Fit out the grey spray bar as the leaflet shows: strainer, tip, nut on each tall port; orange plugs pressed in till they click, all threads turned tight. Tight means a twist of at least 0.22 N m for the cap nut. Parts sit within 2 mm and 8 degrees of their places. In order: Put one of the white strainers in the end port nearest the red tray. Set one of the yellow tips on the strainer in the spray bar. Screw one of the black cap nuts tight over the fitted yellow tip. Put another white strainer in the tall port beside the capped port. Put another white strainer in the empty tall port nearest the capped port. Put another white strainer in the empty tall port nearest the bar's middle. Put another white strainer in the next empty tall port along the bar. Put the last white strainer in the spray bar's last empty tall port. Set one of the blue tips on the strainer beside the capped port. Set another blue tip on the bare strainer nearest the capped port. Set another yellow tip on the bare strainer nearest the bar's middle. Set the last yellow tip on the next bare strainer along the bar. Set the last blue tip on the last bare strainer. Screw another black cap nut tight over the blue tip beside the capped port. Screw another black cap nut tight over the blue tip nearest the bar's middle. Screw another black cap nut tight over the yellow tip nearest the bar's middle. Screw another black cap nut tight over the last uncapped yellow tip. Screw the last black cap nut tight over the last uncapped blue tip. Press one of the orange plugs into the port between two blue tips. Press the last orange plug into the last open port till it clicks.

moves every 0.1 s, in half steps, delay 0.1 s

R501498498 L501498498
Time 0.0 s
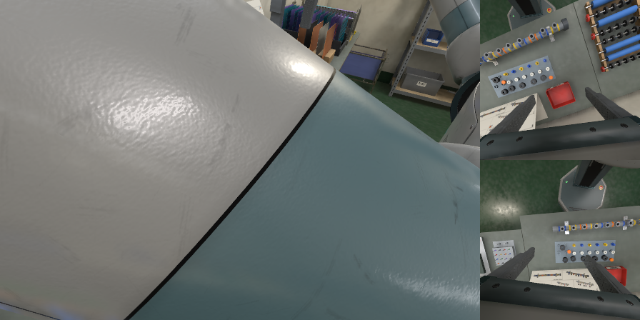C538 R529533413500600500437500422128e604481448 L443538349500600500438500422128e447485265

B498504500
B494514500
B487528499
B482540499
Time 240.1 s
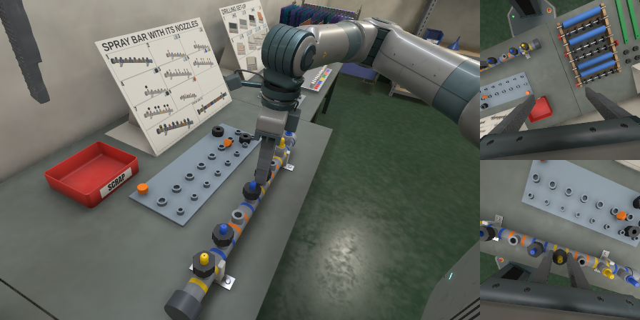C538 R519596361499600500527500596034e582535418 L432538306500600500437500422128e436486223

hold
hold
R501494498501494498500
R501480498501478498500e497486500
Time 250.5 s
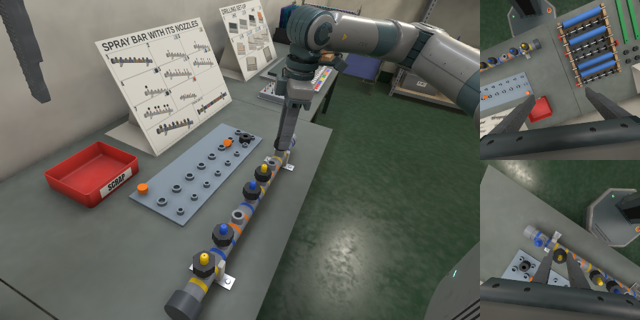C538 R533593389500600500494500400034e611535420 L432538306500600500437500422128e436485223

R501502498500640500500e497496500 Le501502506
R501502498500644500500
R501502498500646500500
R501502498499648502500
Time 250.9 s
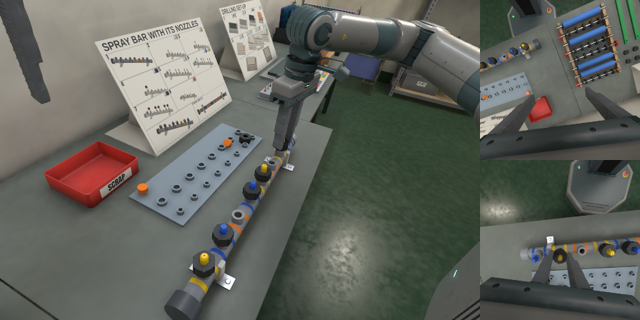C538 R533593389500600500428500430034e611534420 L432538306500600500437500422128e436485223

R501502498499648502500e498496499
R501502498499648502500
R503500500499646502500
R503500500499646502500e503496500
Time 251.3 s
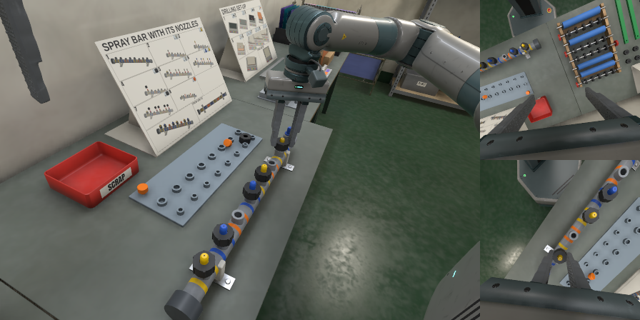C538 R532593388500600500400500506034e611533420 L432538306500600500437500422128e436484222

R503500500499646502500
R503500500499648502500
R503500500499648502500
R504500498500648500500e500496500 Le499504504
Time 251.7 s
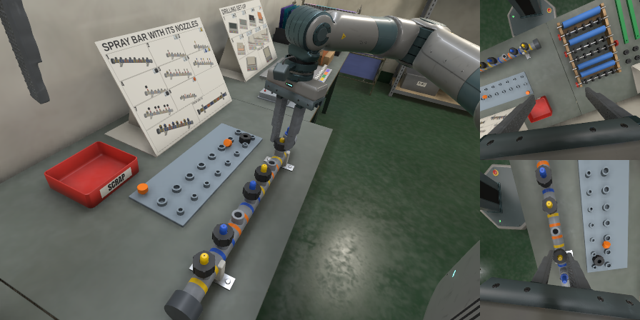C538 R532593389500600500437500578034e611533420 L432538306500600500437500422128e436484222

R504500498500646500500
R504500498500646500500
R505500496498646499500e500492500
R505500496498648499500
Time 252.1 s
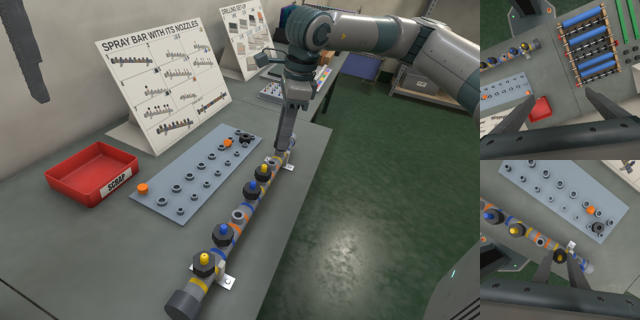C538 R532593389500600500525500597034e611532420 L432538306500600500437500422128e436485222

R505500496498648499500
R505500496499648502500
R505498496499646502500
R504498495499646502500e500498500
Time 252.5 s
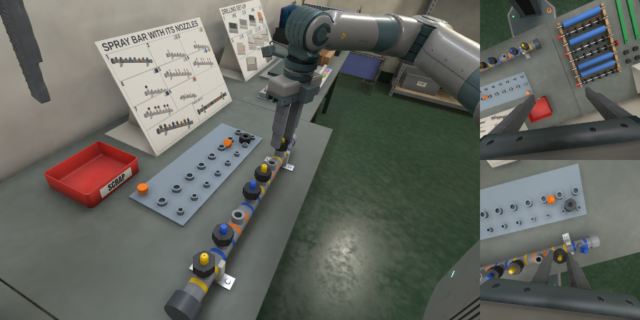C538 R532593389500600500583500556034e611531420 L432538306500600500437500422128e436485222

R504498495499642502500
R504498495499626502500
R502498494499600502500
R502498494499568502500
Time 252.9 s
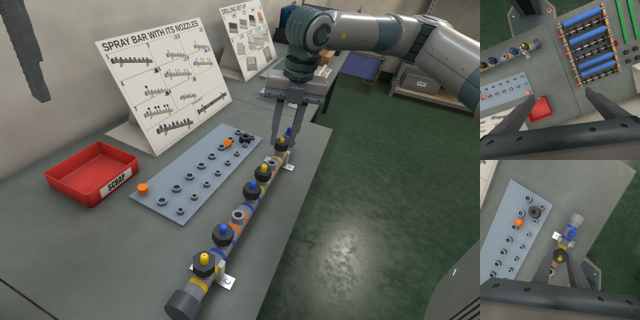C538 R533593389500600501598500480034e611531420 L432538307500600500437500422128e436484222

R502498494499542502512e498494499
hold
hold
hold
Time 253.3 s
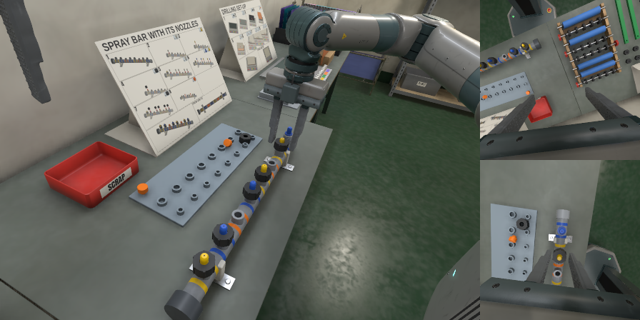C538 R533593389500600500587500451046e611530420 L432538306500600500437500422128e436485222

R500498500500494500500
R500498500500454500500
R501498498500410500500
R501498498500376500500
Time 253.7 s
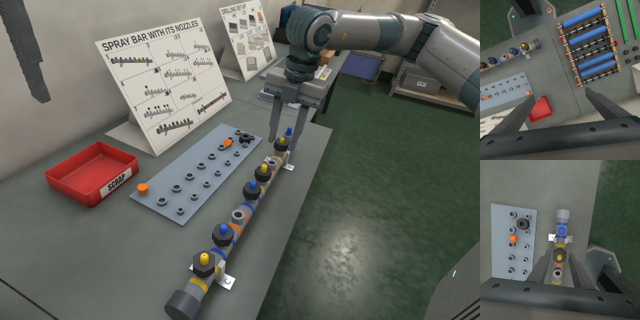C538 R533593389500600500590500456046e611530420 L432538306500600500437500422128e436485222

R501498498500360500500e497502500
R501498498500356500500
R501498498502354501500
R501498498502354501500
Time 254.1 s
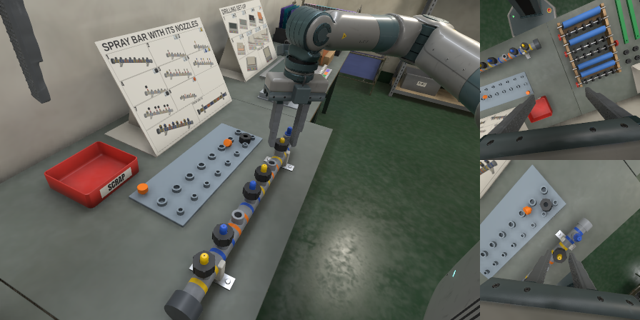C538 R533593389500600500596500528046e611531420 L432538306500600500437500422128e436485222

R501498498502352501500
R501498498500354500500e497504500
R501498498500354500500
R501498498500354500500
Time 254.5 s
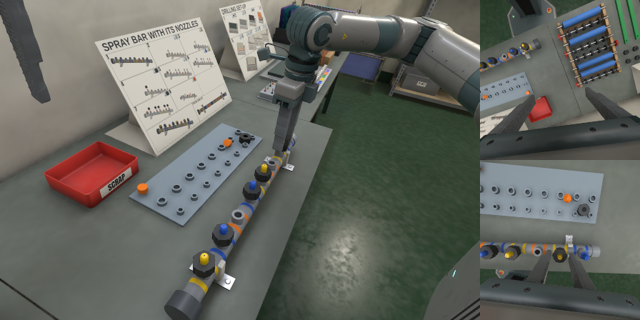C538 R533593389500600500544500590046e611532420 L432538306500600500437500422128e436485222

R500498497500354500500
R501500498500354500500e497504500
R501500498500354500500
R501498498502352501500
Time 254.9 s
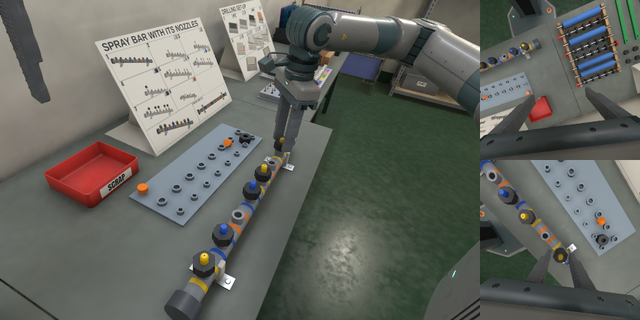C538 R533593389500600500463500593046e611533420 L432538306500600500437500422128e436485222

R501498498502352501500
R501498498500352500500e497504500
R501498498500354500500
R501498498500354500500
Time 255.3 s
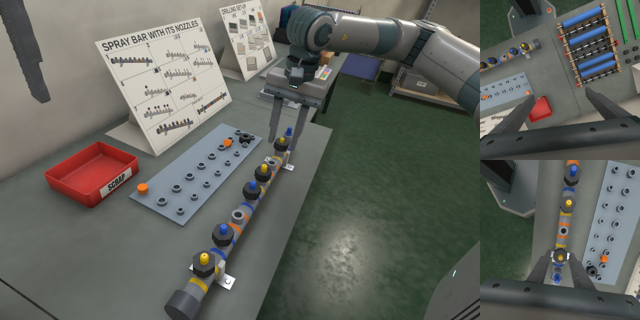C538 R533593389499600500406499534046e611534420 L432538306500600500437500422128e436485222

R501498498500354500500e496502499
R501498498503354500500
R500498497502354501500
R500498497502354501500
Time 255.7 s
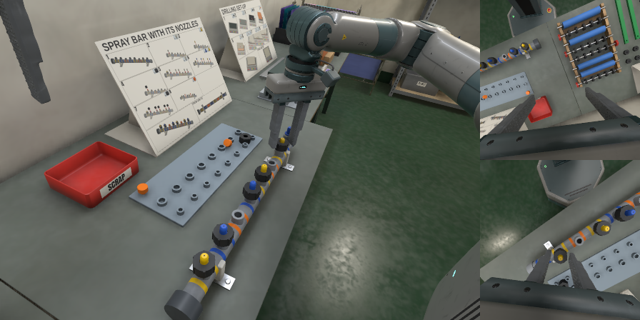C538 R533593389500600500411499454046e611534420 L432538306500600500437500422128e436485222

R501498498500358500500e494502498
R501498498501376498500
R501498498501400498500
R500502497500432500500
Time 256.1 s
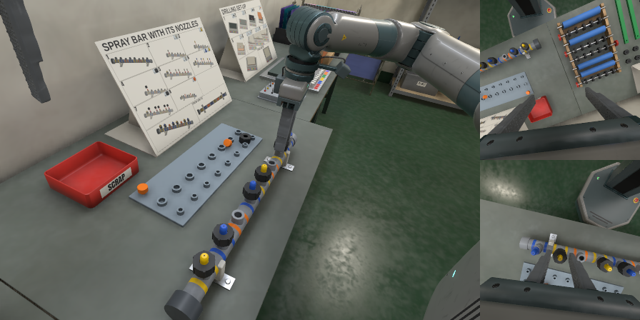C538 R533593389500600500472500404046e611535420 L432538307500600500437500422128e436485222

R498506499500460500500
R498506499500480500500
hold
hold
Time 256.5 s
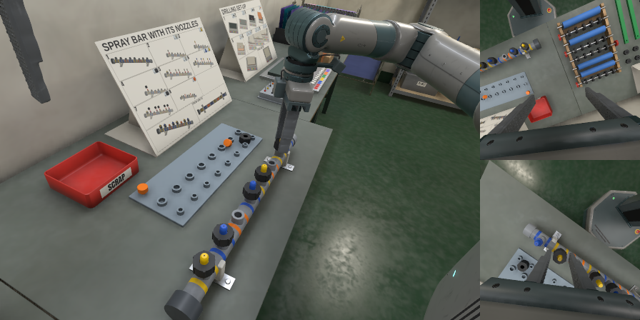C538 R532594389500600500502500400046e611535420 L432538306500600500437500422128e436485222

R500498497502500501460
R500498497502500501460
R501498498500500500460
R501498498500500500490
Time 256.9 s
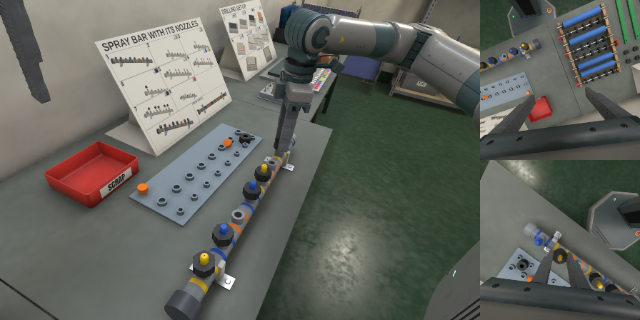C538 R532594389500600500504500400034e611536420 L432538306500600500437500422128e436485222

R501498498500500500490
R501498498500500500490
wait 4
R500498497500546500500
R500498497500592500500e496498502
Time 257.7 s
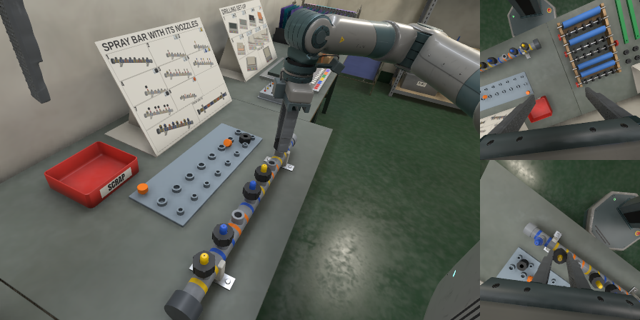C538 R532594389500600500503500400034e611536420 L432538306500600500437500422128e436485222

R500498497500628500500
R500498497500640500500
R501498498500644500500e499496502
R500498497500646500500
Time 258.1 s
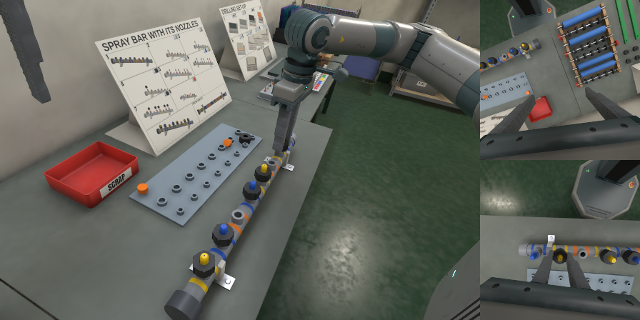C538 R532594389500600500438500421034e610535420 L432538307500600500437500422128e436485223

R500498497500646500500
R500496497500646500500e498494499 Le500502503
R500496497500646500500
R500496497500646500500
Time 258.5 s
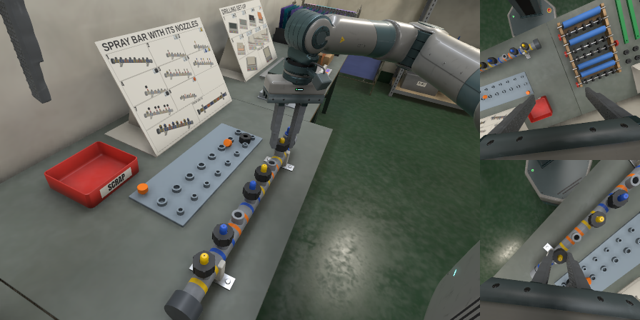C538 R532594389500600500400500492034e611535420 L432538307500600500437500422128e436484222

R500496497500646500500
R500496497500646500500e496492499
R500496497500646500500
R500496497500646500500
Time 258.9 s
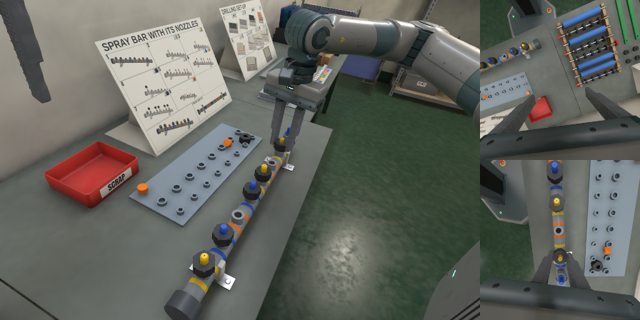C538 R533595389500600500427500569034e611534420 L432538307500600500437500422128e436484222

R500496497500644500500
R500496497499644502500
R500496497499646502500e498492499
R500496497500646500500
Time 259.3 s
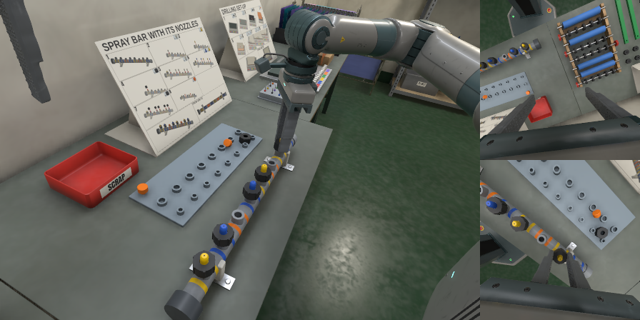C538 R533595389500600500511500599034e611533420 L432538307500600500437500422128e436485223

R500496497500646500500
R500494497500646500500
R498494499500646500500
R498494499500646500500e497494500
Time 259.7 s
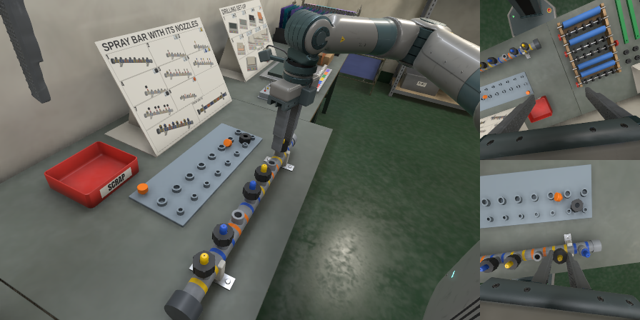C538 R533595389500600500575500567034e611533420 L432538307500600500437500422128e436485222

R498494499500646500500
R498494499500642500500
R500494497500624500500
R500494497500598500500
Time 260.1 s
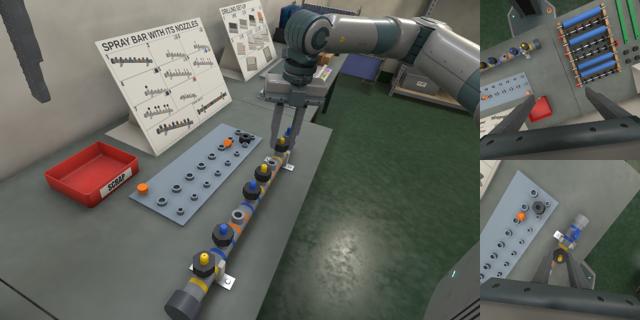C538 R532595389500600500600500491034e611532420 L432538307500600500437500422128e436484222

R501494498500566500500
R501494498500540500512
R501494498500520500500
hold
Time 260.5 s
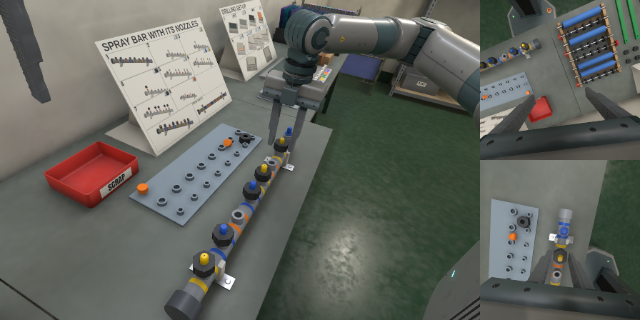C538 R532594389500600500589500455046e611532420 L432538306500600500437500422128e436485222

R501498498
R501498498500494500500
R501498498500454500500e497498500
R501498498502408501500
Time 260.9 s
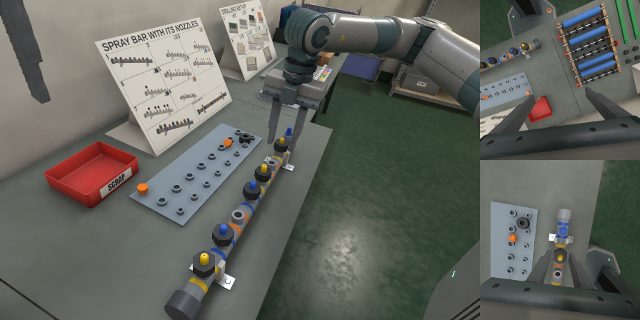C538 R532594389500600500589500455046e611532420 L432538306500600500437500422128e436485222

R501498498502374501500
R501500498500360500500e497504500
R501500498500356500500
R500498497500354500500
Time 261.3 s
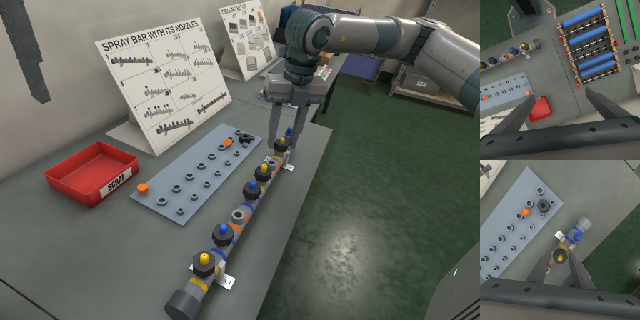C538 R532594389500600500598500521046e611532420 L432538306500600500437500422128e436484222

R500498497500354500500e499504502
R500498497502354501500
R501498498502354501500
R501498498500354500500
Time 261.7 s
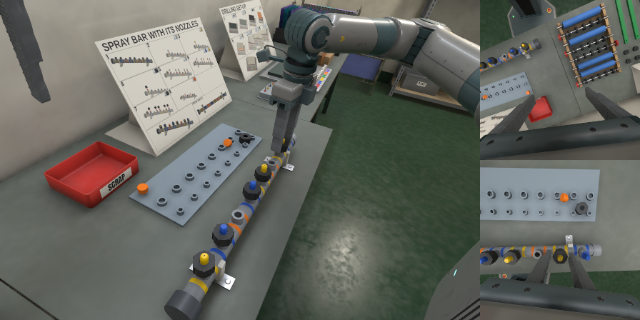C538 R532594389500600500550500587046e611533420 L432538306500600500437500422128e436484222

R501498498500354500500e500500500
R501498498500354500500
R501498498500352500500
R501498498500352500500
